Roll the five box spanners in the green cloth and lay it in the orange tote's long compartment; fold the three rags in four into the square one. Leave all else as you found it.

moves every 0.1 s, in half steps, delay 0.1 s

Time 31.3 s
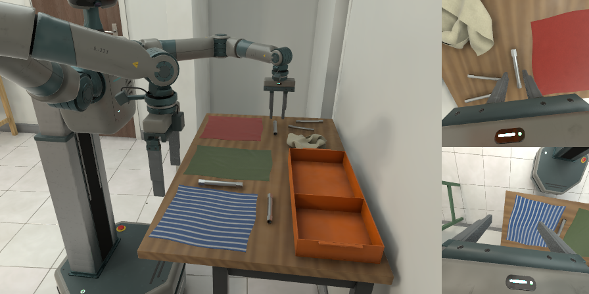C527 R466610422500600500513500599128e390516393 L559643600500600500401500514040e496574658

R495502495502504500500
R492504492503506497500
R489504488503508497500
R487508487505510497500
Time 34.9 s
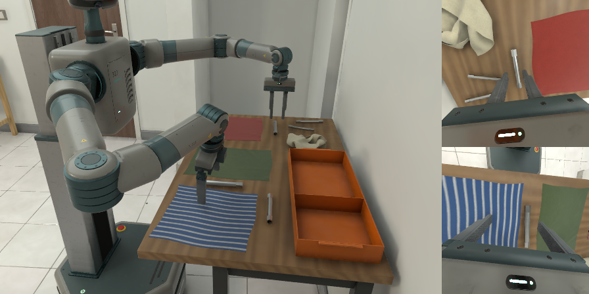C527 R489647476494595529526473593128e439587390 L559643600500600500401500514040e496574658

R526488539478488495500e585448547
R522486532478488495500e577448547
R521486526478490493500e568446545
R519486520480490493500e560446543
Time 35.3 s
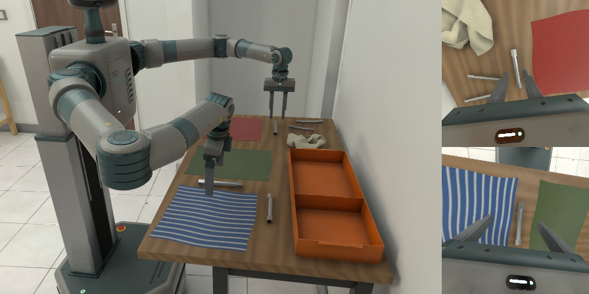C527 R493646482495598518520484597128e452579397 L559643600500600500401500514040e496574658

R518488516480492493500e553450543
R517486510482494494500e544454537
R514488507484496494500e537460532 Le505498497
R512488505486496495500e532466531
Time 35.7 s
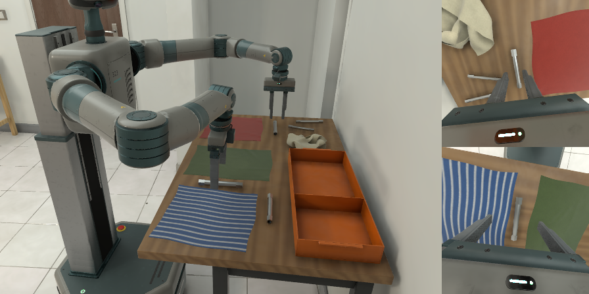C527 R496644484498600507516493599128e459571403 L559643600500600500401500514040e496575658

R509490504487496497500e526468525
R507492502489496496500e522474522
R504494501
hold
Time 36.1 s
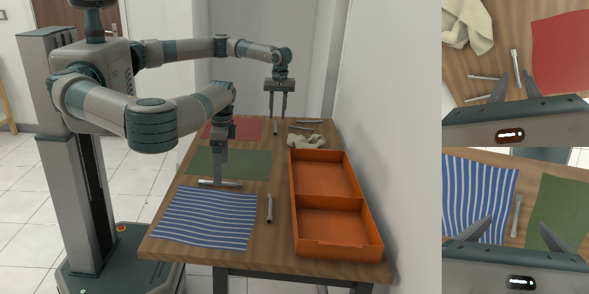C527 R497643484500600501514499599128e462567407 L559643600500600500401500514040e496574658

R500496500498500499500
hold
hold
hold
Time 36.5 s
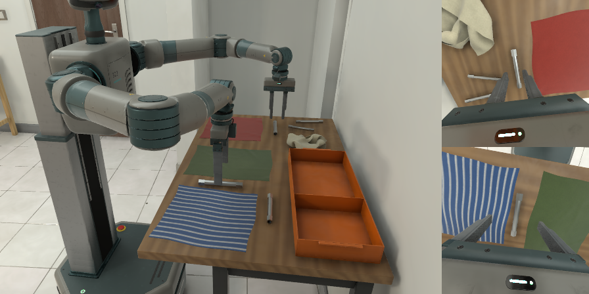C527 R498643484500600500514500599128e463566407 L559643600500600500401500514040e496574658

hold
hold
R498496499
hold
R496496499
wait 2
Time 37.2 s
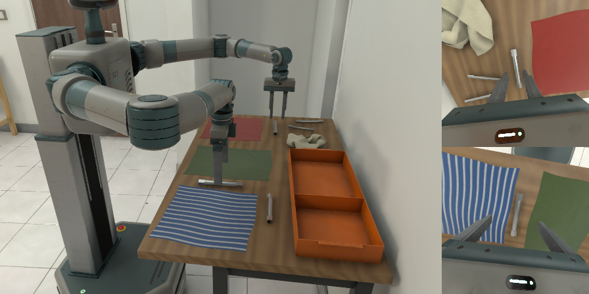C527 R497643484500600500514500599128e463566407 L559643600500600500401500514040e496574658

hold
R500512502500500500460 L494514501500498500494
R501528504500500500460 L491530504
R501542504500500500460 L491544504500496500500
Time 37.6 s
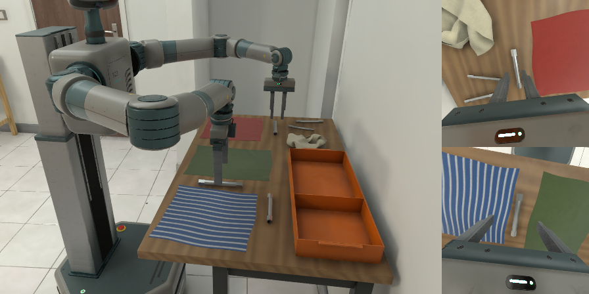C527 R497644484500600500514500599090e463567407 L558644600500600500401500513034e496575659

R501546504500500500460 L493548504
R500546502500500500460 L495550503
R500544502500500500483 L494548501
R498532500 L496534501
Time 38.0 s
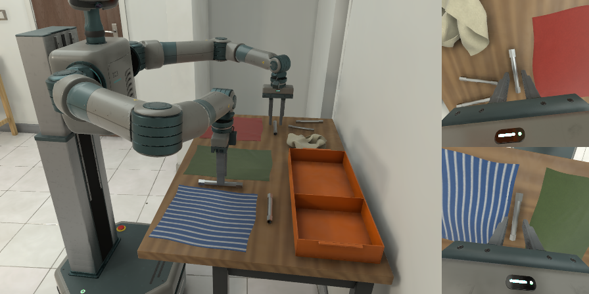C527 R498651485500600500514500599034e464571408 L557652601500600500401500512034e495579659

R498518500
hold
hold
hold
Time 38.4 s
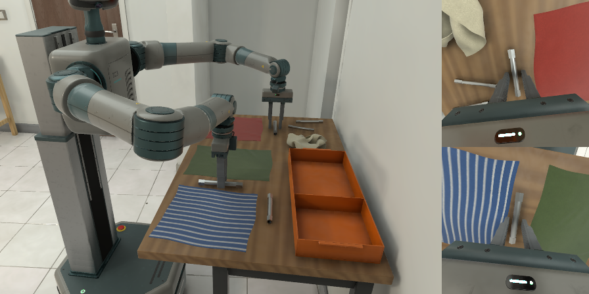C527 R498654485500600500514500599034e464573408 L557655601500600500401500512034e495580659

hold
hold
hold
L498496499
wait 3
R498500500
R498502500 L498500499
R498504500 L498502499
R498506499 L498504499
R498506499 L498506500
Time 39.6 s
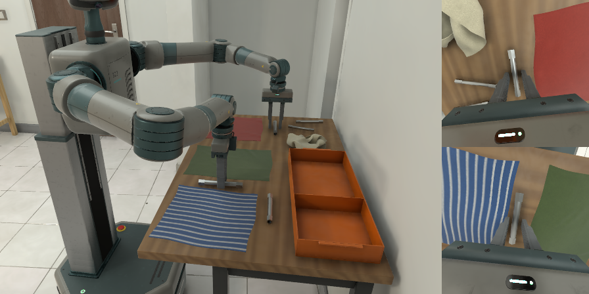C527 R498654485500600500514500599034e464573408 L557655601500600500401500512034e495580659

R498506499 L500506500
R498504500
R498504500 L500504498
R498504500501500498500 L498504499
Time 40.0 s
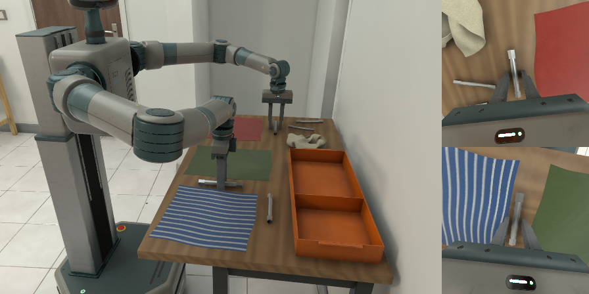C527 R498655485500600500514500599034e464574408 L558656601500600500401500512034e495581659

R498506500 L498506499
R498498500500500500500 L498498500
hold
hold
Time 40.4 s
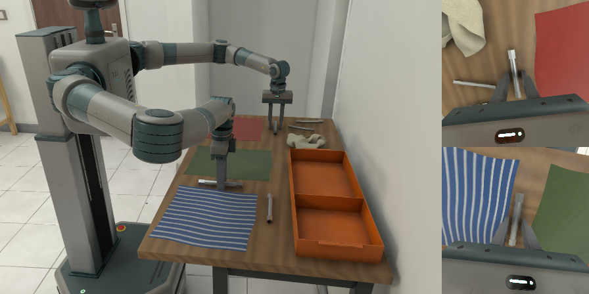C527 R498656485500600500514500599034e464574408 L558656601500600500401500512034e495581659

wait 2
L498498499
hold
R498498499501500498500 L498496499
R498496499501500498466 L498494499500500500466
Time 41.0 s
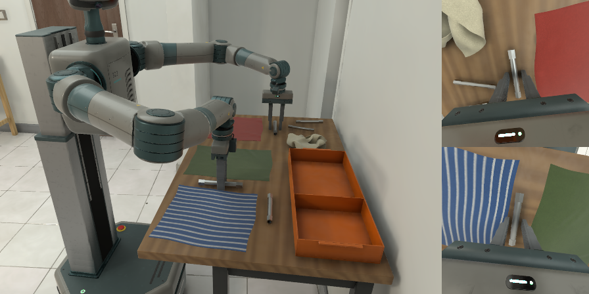C527 R498656485500600500514500599034e464574408 L558656601500600500401500512034e495581659

L498492500
hold
R500496500
hold
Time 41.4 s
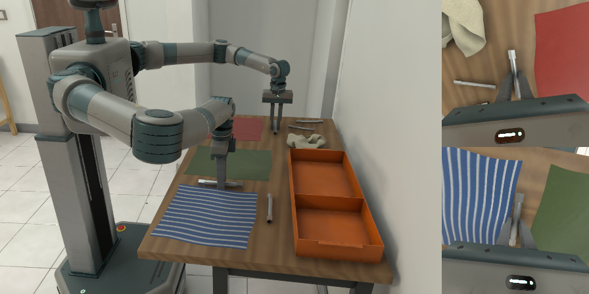C527 R498655485501600500514500599021e464574407 L558656601500600500401500512017e495581659

hold
hold
R498472500 L498488499
R499448502500498500500 L498478500
R503432514500486500500 L498464500
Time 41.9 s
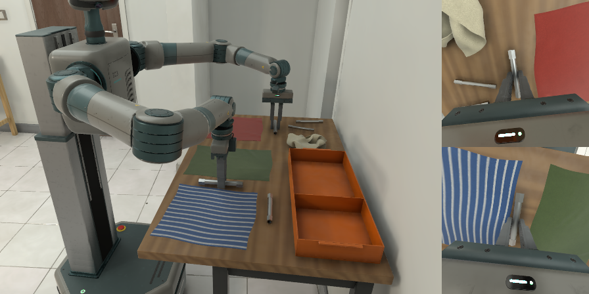C527 R498652485501600500513499599021e464573407 L558655601500600500401500512017e495580659

R508434525500472502500 L496456501500502500500
R517454537499458502500 L496450499
R520472542500452500500 L493450498
R521488544500448500500 L486454493
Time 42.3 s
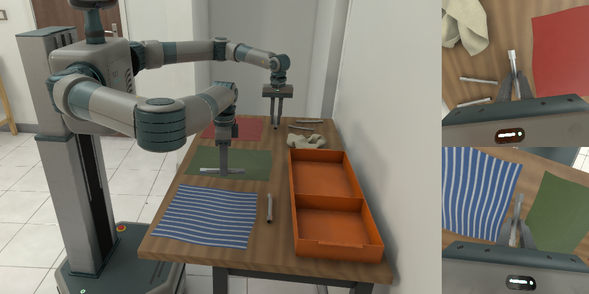C527 R500644490500600500495500600021e467568411 L557648601500600500401500513017e495577659

R521496544500448498500 L477458489
R521498544500448500500e534500541 L467468481
R521500544500450500500e535500545 L462476478500502500500
R523500546502450500500e533500545 L457484475
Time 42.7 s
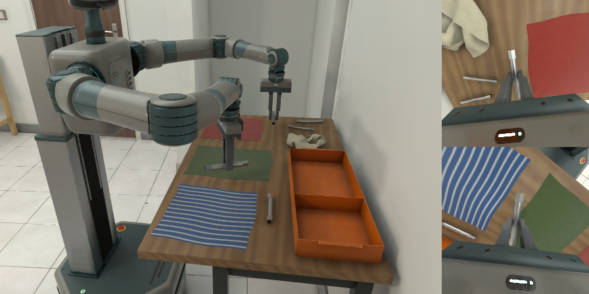C527 R504644496500600500468500595021e473568418 L553643599500600500401500513017e494575661

R521500546501448498500e531500544 L457490475
R521500544501448498500 L455494474
R521498544500448498500 L455494474
R521498544500448500500 L455492474500502500500
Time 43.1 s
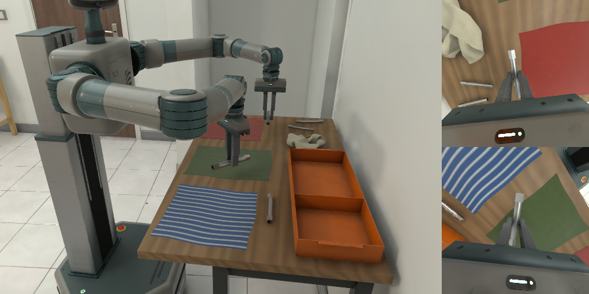C527 R508644504500600500443500582021e477568424 L547642595500600500401500514017e494574662

R521498544500448500500 L455494474
R521500544500448500500 L455494474
R521500544501450498500 L455494474
R521500544501448498500 L455494474
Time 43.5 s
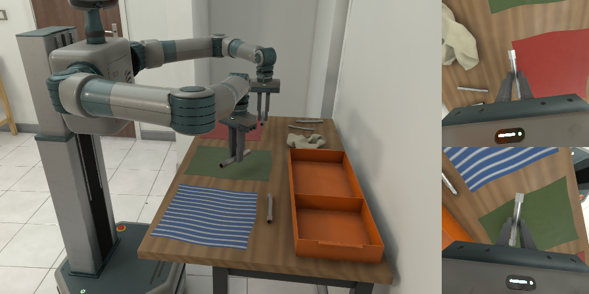C527 R511645511500600500422500563021e482569431 L540641591500600500401500514017e493574662

R521500544501448498500 L455494474498502500500
R521500544500448500500 L455494474
R521502544500450500500 L455494474
R521510544500450500500e522506548 L455494474500502502500
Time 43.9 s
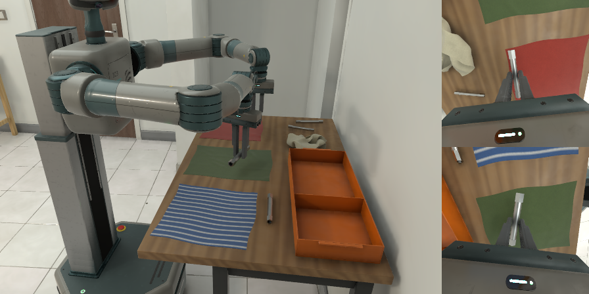C527 R515645518500600500408500539021e485570438 L534641587501600500401501515017e493574662

R520522542500452498500 L457494473
R515538529500464498500 L461494476e506496492
R508546517 L469494483500502500500e504494493
R501538506502490500500
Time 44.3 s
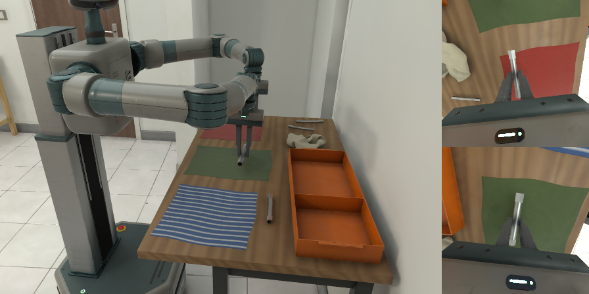C527 R518650523500600500402500518021e488572444 L528640584500600500401500516017e494574662

R498522500502496500500 L488496493
hold
R498500499
L498498499
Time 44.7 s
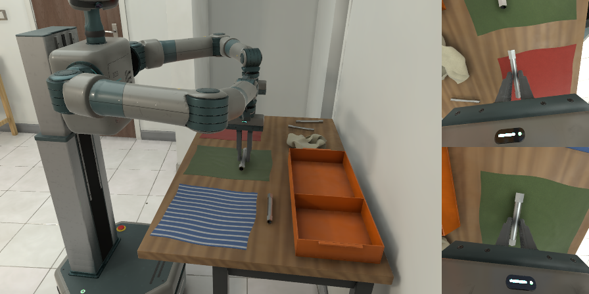C527 R518653524500600500401500516021e488574444 L526640583500600500401500517017e494573662

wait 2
R498500499
R498502499
R498504499
R498506499
